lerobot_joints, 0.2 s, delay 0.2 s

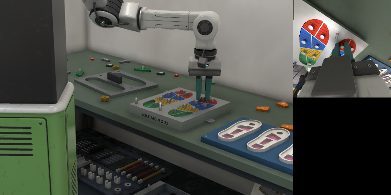R joints 20 43 86 88 -43 -91 -104, 433 -430 46, 0 0 -100, -2 -100 0, 17. Torso joints 468. Base. Camera -972 -242 531, 94 -1 -33, 0 -100 1
{"j1.pos": 19.9, "j2.pos": 43.5, "j3.pos": 86.3, "j4.pos": 87.6, "j5.pos": -43.4, "j6.pos": -90.6, "j7.pos": -104.3, "grip.pos": 18, "t1.pos": 467.5, "forward.pos": 0.0, "left.pos": 0.0, "turn_left.pos": 0.0}

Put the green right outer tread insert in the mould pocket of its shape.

{"j1.pos": 16.2, "j2.pos": 46.6, "j3.pos": 86.4, "j4.pos": 92.2, "j5.pos": -46.6, "j6.pos": -94.0, "j7.pos": -104.1, "grip.pos": 51, "t1.pos": 467.4, "forward.pos": 0.0, "left.pos": 0.0, "turn_left.pos": 0.0}
